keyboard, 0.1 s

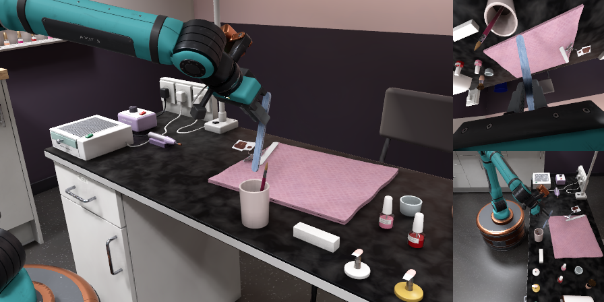R 57 300 924, 50 74 45, -66 0 75, 16. Camera 529, -2 38 93, 100 5 0

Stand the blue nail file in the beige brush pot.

> a4 f1 s8 x16
